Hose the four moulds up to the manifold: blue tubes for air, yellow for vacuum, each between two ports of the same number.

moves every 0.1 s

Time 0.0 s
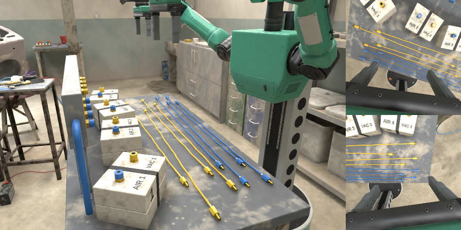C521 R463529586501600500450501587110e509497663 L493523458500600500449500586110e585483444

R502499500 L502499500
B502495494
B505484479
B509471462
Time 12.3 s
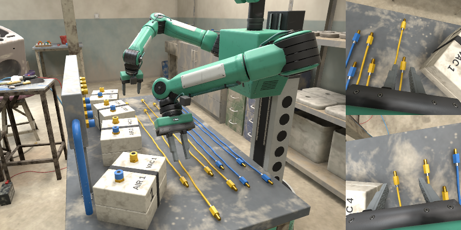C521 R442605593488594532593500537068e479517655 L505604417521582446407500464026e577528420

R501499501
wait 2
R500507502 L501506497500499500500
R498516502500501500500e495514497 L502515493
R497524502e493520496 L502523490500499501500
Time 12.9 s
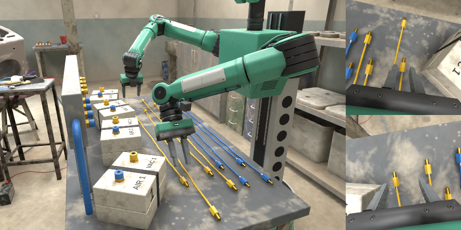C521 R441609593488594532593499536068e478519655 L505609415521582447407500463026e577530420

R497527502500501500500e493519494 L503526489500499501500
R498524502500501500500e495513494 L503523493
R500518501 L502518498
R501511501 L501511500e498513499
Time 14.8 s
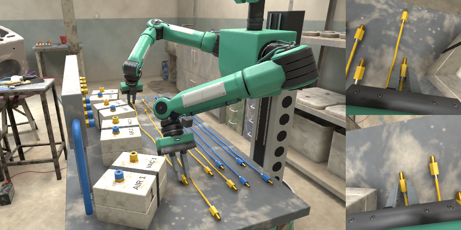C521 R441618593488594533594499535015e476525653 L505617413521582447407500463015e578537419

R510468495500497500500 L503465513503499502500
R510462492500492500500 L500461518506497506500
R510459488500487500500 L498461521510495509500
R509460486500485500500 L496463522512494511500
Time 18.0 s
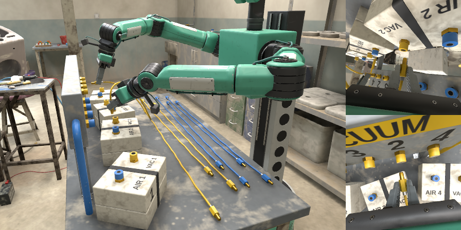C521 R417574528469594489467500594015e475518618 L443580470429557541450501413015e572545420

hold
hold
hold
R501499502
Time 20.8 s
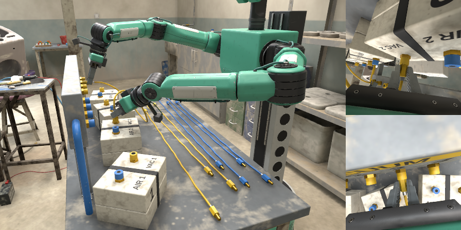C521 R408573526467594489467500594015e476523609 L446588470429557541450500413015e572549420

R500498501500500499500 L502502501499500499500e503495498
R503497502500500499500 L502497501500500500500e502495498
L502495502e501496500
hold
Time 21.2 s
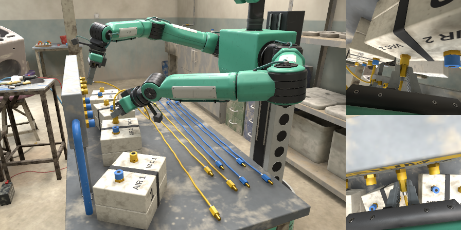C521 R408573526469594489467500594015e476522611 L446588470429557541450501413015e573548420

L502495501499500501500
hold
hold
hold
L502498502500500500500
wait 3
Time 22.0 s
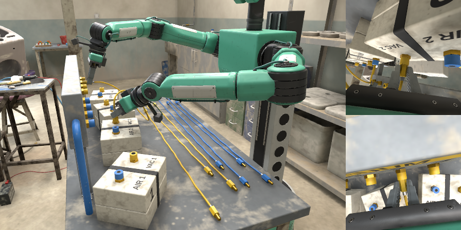C521 R408573526468594489467500594015e476521611 L446588470429557541450500413015e574547420

L502498502
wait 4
R503498502500500500515 L502498502500500500516
hold
hold
R501499502
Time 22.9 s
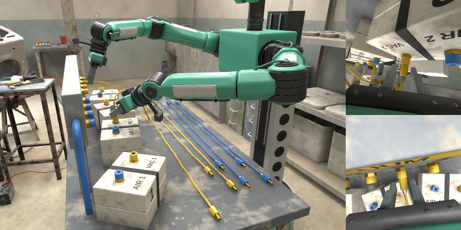C521 R408572527468594489467500594030e476521611 L446588471429557541450500413031e574547420

R502496502 L503497499
R506485503 L510490495
R515475507500503501500 L520480492498501500500
R528471513500508502500 L529471491495503497500
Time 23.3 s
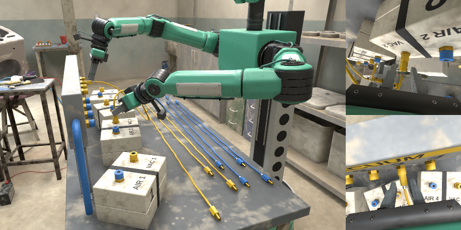C521 R411567527468594490468499595030e476517613 L450584468429558541450499414031e578546418

R536475520501513502500 L531467491492505493500
R536485527502516502500 L529467494490506491500
R534496532502518502500 L528471495488507490500
R532502538501518502500 L530476493488507490500
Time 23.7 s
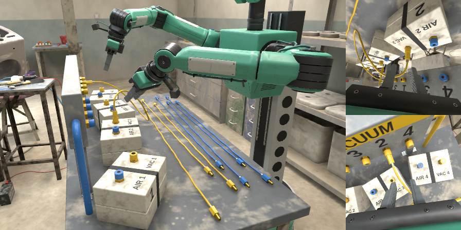C521 R427560538463593500491496600030e479507625 L463570464440571537442494419031e585537416

R531504541501518502500e506486528 L534481491488507490500
R531504542502519502500 L538487489488507490500
R531505542502519503500 L541493487488507490500e514487499
R529507542502518503500 L542497486488507489500
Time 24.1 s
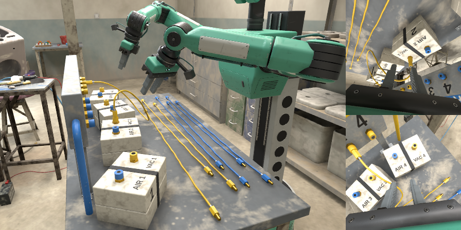C521 R440562555460591513519495598030e482501638 L480564459455585528433489427031e592532415

R528508542502518502500 L542501486488507489500
R527510542502519502500 L542505486487507490500
R527512542501519502500 L541508486487507490500
R526514542501519502500e506498520 L540512485488507489500
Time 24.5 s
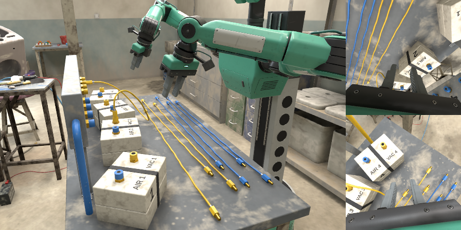C521 R453566573461589525545494589030e485500649 L498566452471594515423486437031e601531414

R525516543502518502500 L540516486488507489500
R524517542502518503500 L539519486488507490500
R523519542502519503500 L538521486488507490500
R522520541502519502500 L537521486488507489500e514502499
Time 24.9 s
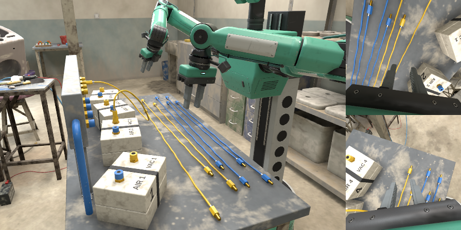C521 R463574591466586538568495573030e487500658 L515575445486599500415488448031e609533413

R522521541502518502500 L537521487488507489500
R522522541502518503500 L536522487488507490500
R521525538502518503500e501511516 L533526487488507490496
R518532530501518502500e497513508 L527533489488507490500
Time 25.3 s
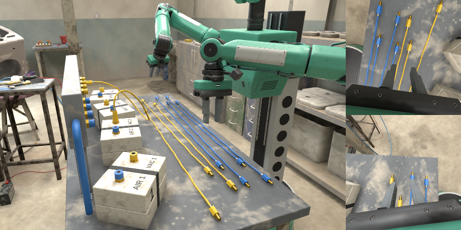C521 R473584608474583549586497551030e489504667 L530585438500598482409493460028e616536412

R512537521501517502500 L518537493489506491496
R506537511501513502500 L508535496492505493500
R503531504501509501500 L503528499495503495500
R502522501500506501500 L502520500496502497500
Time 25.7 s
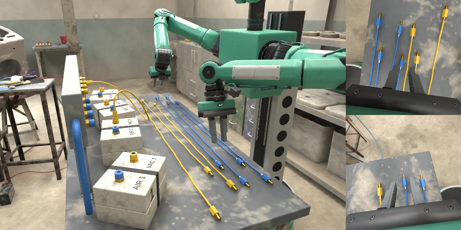C521 R476600613482582555595499533030e484512665 L535601436509595469406499467024e613539412

R502513501500504501500 L502511500
R502505501 L501504501
R501501501 L501500501500500500497
L501499501500500500497
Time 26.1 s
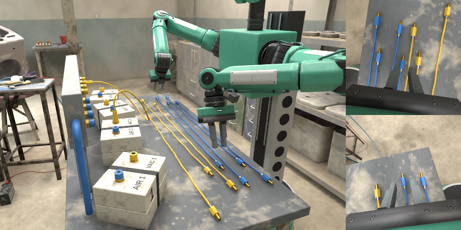C521 R477604613484582556596499529030e483514664 L535604436510594467405499468021e612540412

hold
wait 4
R500499500 L500499500
hold
R501499500
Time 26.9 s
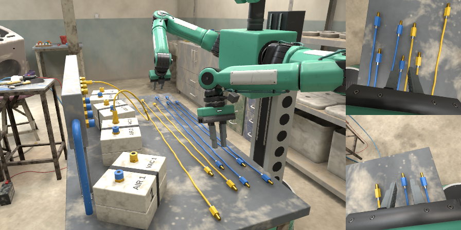C521 R477603613484582555596499529030e483514664 L535604435510594467405499468021e612540412

L501499501
hold
R501500501 L501500501499500500496
R500505503 L500504504
R499510505 L499509507500500499500
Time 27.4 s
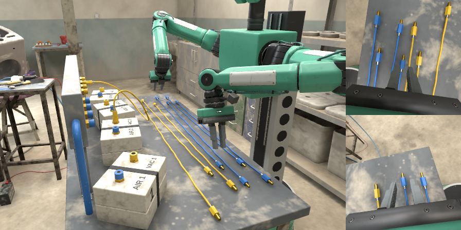C521 R477605614484582555596499529030e483515664 L535606436510594467405499468017e611540412

R497512506 L498514511
R497514506500499500500 L498518513e484500501
R498515506e496519507 L498521511500501500500e485501501
R499515506e496521508 L499522508e487504500
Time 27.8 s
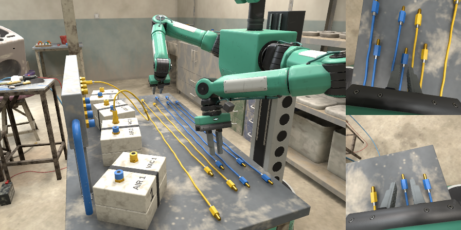C521 R475612616483582555595499530030e481520666 L534614441511594467405500469017e606541412

R499515505 L500519506
R499515503 L500514503
R500514502 L501509500
R501510501 L501506500500500500518
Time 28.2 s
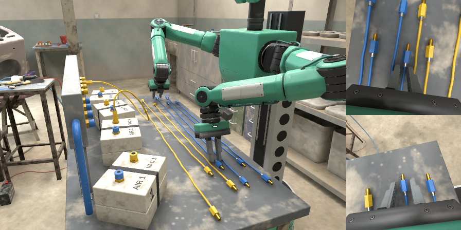C521 R475618617483581556595499530030e480525666 L534620442511594467405500469020e603543412

R501507501 L498502500
R501505500 L493502498
R499503499 L493502497
R499501500 L495502498500500500496
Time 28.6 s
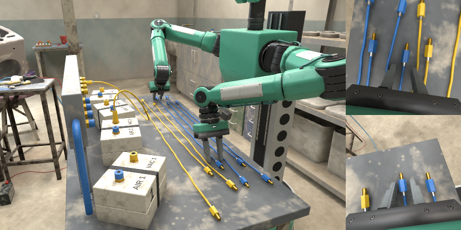C521 R475620617483581556595499530030e479527665 L533620442511594467405501469034e602543412

L499502496
L503502494500500500497
L505502491
L507502489
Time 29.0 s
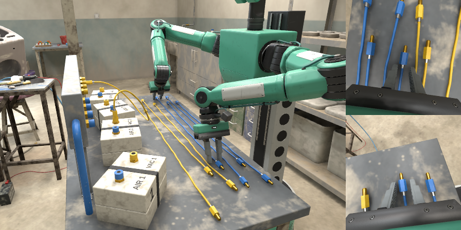C521 R475620617483582555595499530030e479527665 L533620440510594467405500469026e604543412

L507501489
L507501489499499500497
L506501490
L505500490
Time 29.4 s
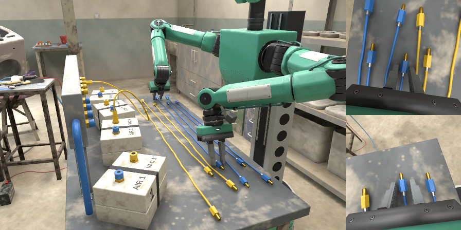C521 R475620617483581556595499530030e479527665 L535620436511594467405500468023e608544412

L503500493
L502500497
R499501500499500500470 L501500499500500499477
hold
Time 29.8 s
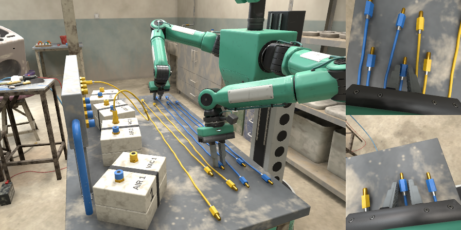C521 R475620617483582555595499530016e479527665 L536620435512594468405501468016e609544412

hold
hold
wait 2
R502493500 L500493502
R503484497 L499484504
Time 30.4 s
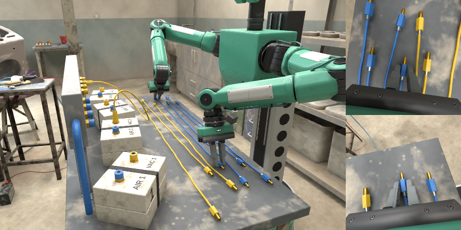C521 R475619617483582555595499530015e480526666 L536620435512594467405501468015e609544412

R503473493499500500500 L498474507500502501500
R503466489497501500500 L496467510500503501500e497488501
R500462481492503501500e508480504 L489461512500507500500
R497460473487504500500e509480505 L482458514500512499500
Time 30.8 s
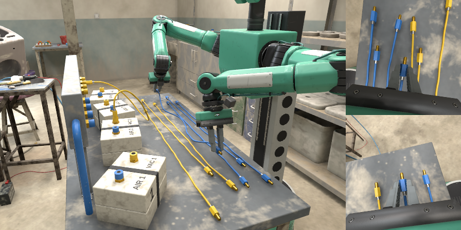C521 R475605611484585550596502528015e482519667 L533606438509594467403500474015e608539412

R496460468484505500500 L479459515500515500500
R496461466483506500500 L477460515500517500500
R496462466483506500500 L477461515500518500500
R495462466482506500500 L477462515500517500500
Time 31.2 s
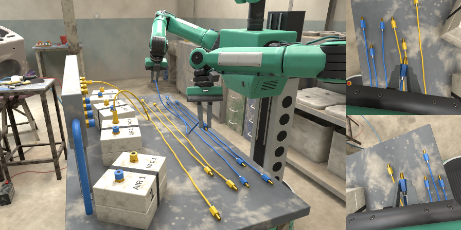C521 R473588596487595529598508519015e486513670 L523588445501594466400500499015e601532414

R494465466482506501500 L476463515500517500500
R493468464482505501500e502493498 L474465515500517501500e479481507
R491472462482505500500e500494494 L471470515500517501500
R489476460482506500500 L469473514500517500500
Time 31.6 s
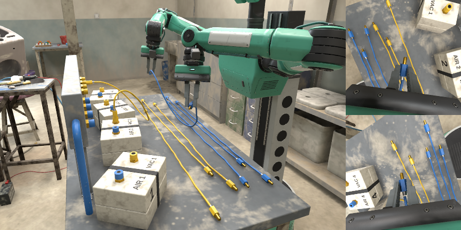C521 R469573580487599503599512507015e487510669 L511573451491594466403500525015e592524417

R487482458482506500500 L466477513500517500500
R485486456482505500500 L463479513500517501500
R483491455482506501500 L461484514500518501500
R481495454482506501500e490508482 L460487514500518500500
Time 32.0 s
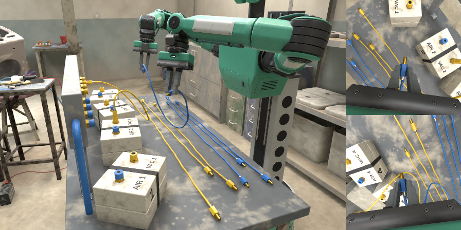C521 R462567561486597478599513495015e484512664 L494564457483594470413500550015e581520421

R480498452482505500500e489510480 L458490513500517500500
R479499451482505500500e488513479 L456492513500517501500
R479500452482506501500 L455492513500517501500
R479500452482506501500 L455491513500517501500
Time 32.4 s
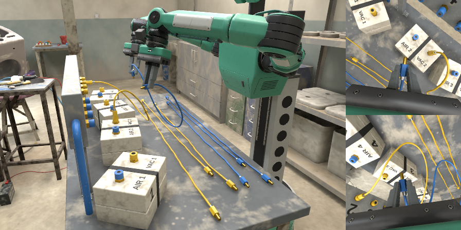C521 R452566539482588455598511483015e479516655 L475561463476594476429501571015e567518428

R479499452482506501500 L456492513500517501500e469498519
R479499452481506501500 L456494512499517501500e469499521
R479502453481506501500 L455499511499517501500e469504521
R480507455483505500500 L456506509500516501500
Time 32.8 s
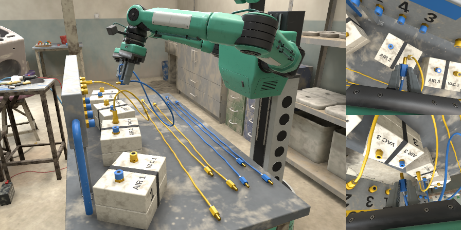C521 R441567518476572435596506472015e474524644 L454559468471594482451501587015e554518437

R485515462486504500500 L465516504500513501500
R490523471489504501500 L475524499500509501500
R494524480493502501500e496517484 L484524496500505501500
R497522487496501500500 L490520496500503500500
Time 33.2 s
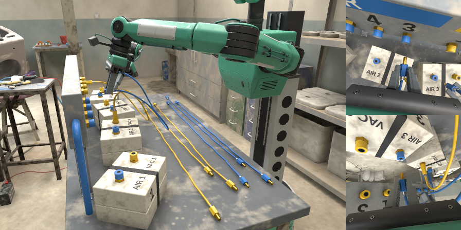C521 R435575504473561425594501466015e472532635 L442568469468594487464500593015e546524441

R499516493497501500500 L494514498500502500500
R500510496 L496509500
R500505499
L501500500
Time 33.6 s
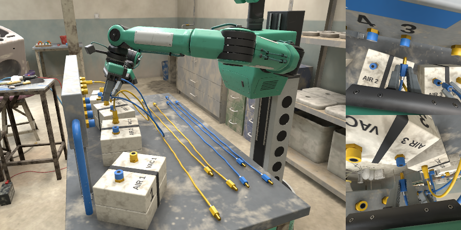C521 R434580502472559424594500465015e471535633 L439573468468594488466500594015e544526442

R502499501
hold
L501499501
hold
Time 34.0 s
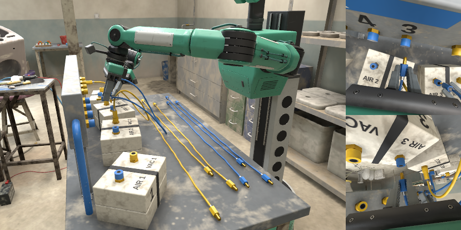C521 R434580502472559424594500465015e471535633 L439573468468594488466500594015e545526442

hold
R502500502 L499499499
R502502503499501500500 L497498497
R502503503 L496498497
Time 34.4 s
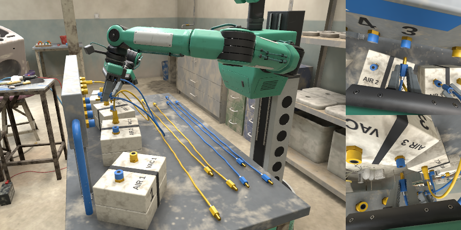C521 R435581502471558424594500465015e471536633 L438573467468594488466500594015e544526442

R503503503 L496498496
R503502502500500501500 L496499497
R503502502 L497499498
R502502502 L498498498
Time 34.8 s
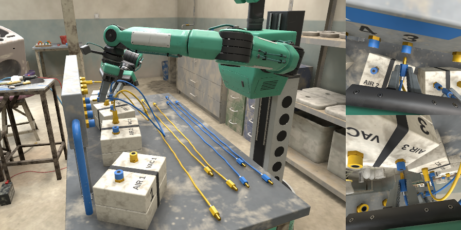C521 R435583503471558424593501465015e471536634 L436573465468594488466500594015e543527443

R502504501 L497498499
R502506500 L495499499
R501507500 L493499498
R500509501 L492499497
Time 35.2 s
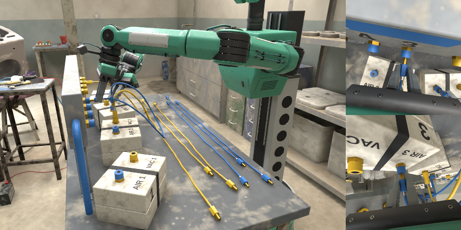C521 R435585503471558424594501465015e471538634 L434573464468594488466500594015e541527445

R500512501501501499500 L491500497
R499518501503501498500 L489501495499500502500
R498525500505500497500e499505488 L487502494498500504500
R497528500506500497500e500503489 L486503493498500505500
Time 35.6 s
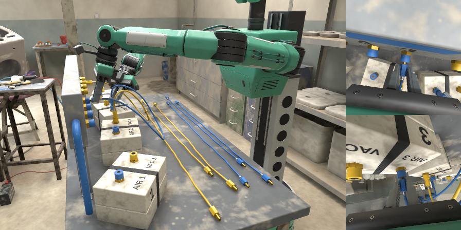C521 R435587503471558424593500464015e471540633 L432573464468594488466501594015e539528447

R496534500507501496500e499509486 L483504492
R495534500507501496500e499511489 L483504492499500504500
R496531500e499507489 L486504493
R498522500505501498500e500503496 L491503495499500502500
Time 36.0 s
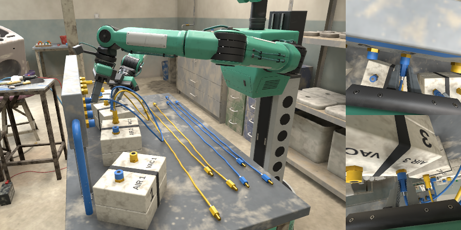C521 R435589503471558424593500464015e471540632 L431573463467593488466500594015e537529449

R500511501502500499500 L496501498500500501500
R501504501501500500500 L499500500500500500500
R501497502500500501500 L502499501500500499500
R501496502 L503499501
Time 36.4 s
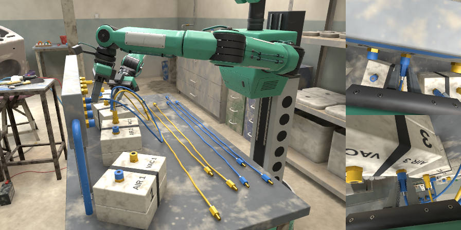C521 R435589503471557423594500465015e471540634 L431573463468594488466500594015e539528447

R501495502
hold
hold
R502498501500500500500
hold
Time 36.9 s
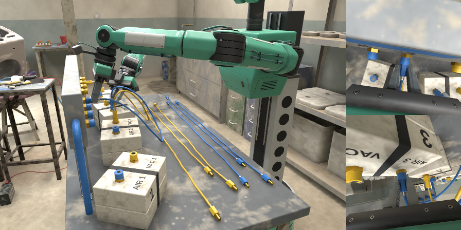C521 R435589503471558424594500465015e471540634 L431573463468594488466501594015e539528447

L503499502
hold
R502498501 L503498502501500499500
hold
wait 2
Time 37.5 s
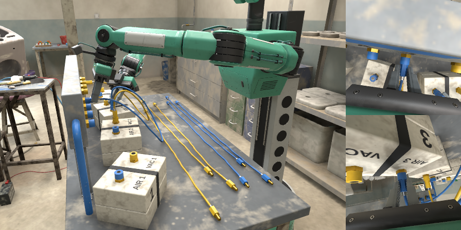C521 R435589503471558424594500465015e471540634 L431573463468594488466500594015e539528447

R502498501500500500516 L503499502500500500516
hold
hold
hold
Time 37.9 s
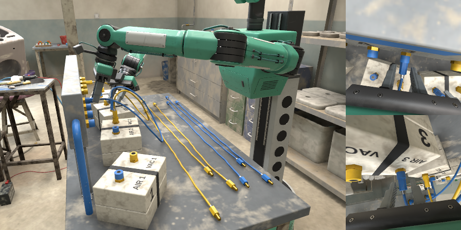C521 R436588503471558424594500465031e471540634 L431572464468594488466500594031e539528447

L501499500
R503495507500500501500 L504491501
R506487515 L509480503500499500500
R510478522503499500500 L522472508499496500500
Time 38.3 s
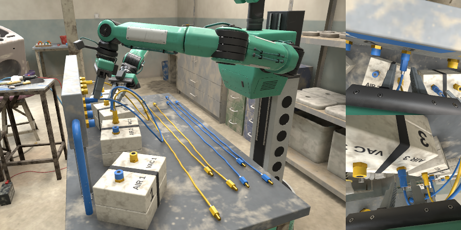C521 R437585507471558424594501465031e471539637 L434567464468594488465500594031e541526446

R514474526507498500500 L535470512498491501500
R514473523511496500500 L545478504498487501500
R513476518514494500500 L550490493498485501500
R513479515515494500500 L550499483498484501500
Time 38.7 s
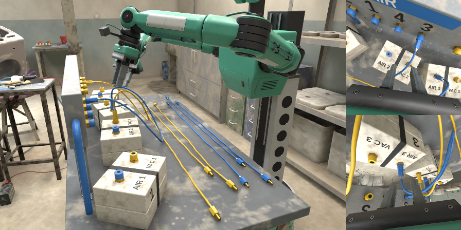C521 R443574516476571433596506472031e473528643 L454560464469593478447503585031e552519437

R513482516515494500500 L549503476497484501500
R514486518514494500500 L550503474497484500500
R515490520514494500500 L550503474498483500500e536499480
R515496523515494499500 L549504474498483501500
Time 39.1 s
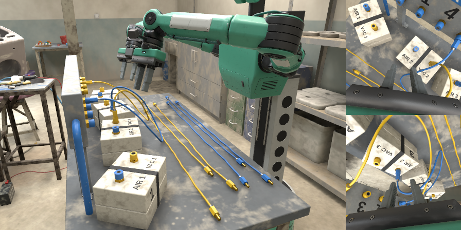C521 R449568524482584448598510483031e475520644 L475561452475591468428504569031e569518427

R515502524515494499500e504487499 L549504473497484501500
R516508525515494500500 L548506472497484500500
R517510525514494500500 L546507470497484500500
R517512527514494500500 L544509467497484501500
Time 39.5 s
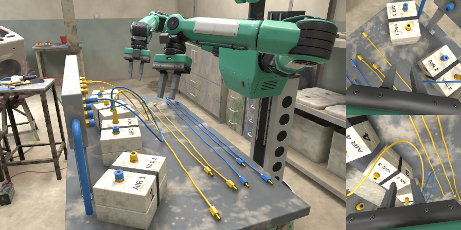C521 R456572535487593466599512495031e477515645 L495564439482589458413506549031e585521419

R516512527515494500500 L541511465497483501500
R517513527515494500500 L539513463497483501500
R517513527515494500500 L536515462497484501500e530512493
R517512528514494500500 L533517461497484501500
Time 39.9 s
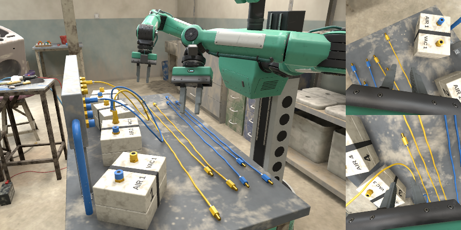C521 R464578547489599487599512507031e478512645 L511571422491587451403505526031e601528414

R517512528514494499500 L531517460497484501500
R516512528515494499500 L531518459497484501500
R516512527515494500500e502493494 L530518459497484501500
R513515525515494500500 L528520459497484501500
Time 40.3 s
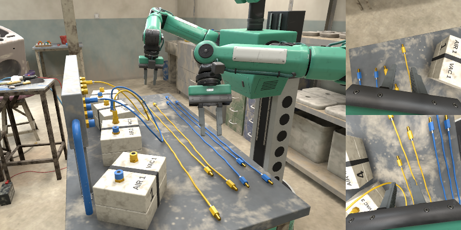C521 R471584558490599508598508519031e479510644 L525580403503585447400504501031e613535413

R509518522514495500500 L526522460497484501500
R499525516513495500500 L515529465497484501500
R489532508513495500497 L501536471497484501500e486503499
R483532502511496499500 L490535480497487501500e474498500
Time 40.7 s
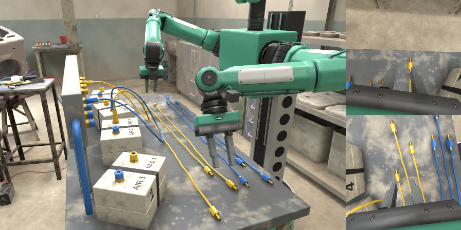C521 R469596563490596528596502527028e477512637 L529594388515583446403502477031e615539412

R483526498507497500500 L484530490498491501500e471500500
R488518498504498501500 L486521496499494501500
R492511498502498501500 L491514499499497501500
R496507500501499500500 L496507500499499500500
